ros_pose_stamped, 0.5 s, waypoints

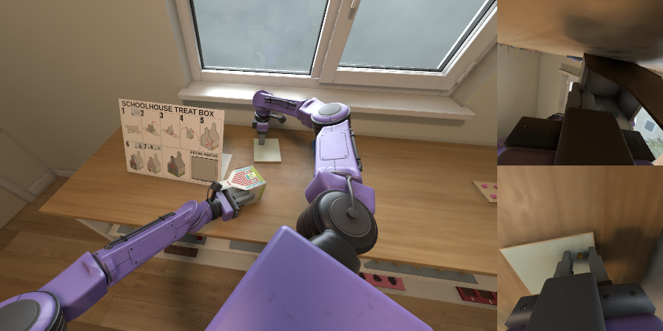R 486 -632 28, 0 0 -100, 62 -78 0, 30. L 315 -331 67, -32 -91 -25, 94 -33 0, 6. Base. Head -51 49. Camera 99 -60 623, 42 -51 -75, -77 -63 0
right_pose: {position: {x: 0.4858, y: -0.6322, z: 0.0280}, orientation: {x: 0.944, y: 0.330, z: -0.001, w: 0.002}}
right_gripper: {position: 0.0300}
left_pose: {position: {x: 0.3151, y: -0.3311, z: 0.0674}, orientation: {x: 0.646, y: 0.455, z: -0.500, w: 0.355}}
left_gripper: {position: 0.0056}
base: {forward: 0.0000, left: 0.0000, turn_left: 0.000}
head: {pan: -0.886, tilt: 0.852}

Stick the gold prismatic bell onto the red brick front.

right_pose: {position: {x: 0.4836, y: -0.6237, z: 0.0376}, orientation: {x: 0.943, y: 0.334, z: 0.002, w: -0.004}}
right_gripper: {position: 0.0000}
left_pose: {position: {x: 0.3151, y: -0.3314, z: 0.0658}, orientation: {x: 0.648, y: 0.456, z: -0.499, w: 0.351}}
left_gripper: {position: 0.0000}
